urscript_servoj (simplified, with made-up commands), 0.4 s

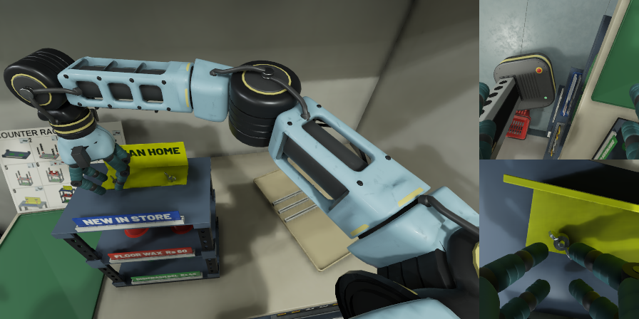R joints 101 2 -93 60 -79 93 -18, 525 30 1217, 0 1 -100, -24 -97 -1, 16, tips 19 -16 131, 19 16 131, -19 17 131, -19 -16 131. L joints 117 104 -117 124 -91 91 13, 332 402 1121, -1 -9 -100, 99 -17 0, 112, tips 19 66 131, 19 -66 131, -19 -66 131, -19 66 131. Torso joints 872. Base. Head -32 44. Camera 123 -41 1576, 61 -38 -70, -53 -85 0
right: servoj([1.7707, 0.0325, -1.6171, 1.0480, -1.3752, 1.6291, -0.3074])
right: rq_move(219)
right: set_thumb([0.019, -0.016, 0.131])
right: set_index([0.019, 0.016, 0.131])
right: set_middle([-0.019, 0.017, 0.131])
right: set_ring([-0.019, -0.016, 0.131])
left: servoj([2.0397, 1.8069, -2.0476, 2.1720, -1.5828, 1.5926, 0.2219])
left: rq_move(0)
left: set_thumb([0.019, 0.066, 0.131])
left: set_index([0.019, -0.066, 0.131])
left: set_middle([-0.019, -0.066, 0.131])
left: set_ring([-0.019, 0.066, 0.131])
set_torso([0.872])
set_base([0.000, 0.000, 0.0000])
set_head([-0.5569, 0.7703])

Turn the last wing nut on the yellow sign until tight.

right: servoj([1.8074, 0.0997, -1.5938, 1.1209, -1.3468, 1.6672, -0.2509])
right: rq_move(147)
right: set_thumb([0.019, -0.033, 0.131])
right: set_index([0.019, 0.033, 0.131])
right: set_middle([-0.019, 0.033, 0.131])
right: set_ring([-0.019, -0.034, 0.131])
left: servoj([2.0398, 1.8075, -2.0471, 2.1739, -1.5832, 1.5932, 0.2230])
left: set_middle([-0.019, -0.067, 0.131])
set_base([0.000, 0.000, 0.0001])
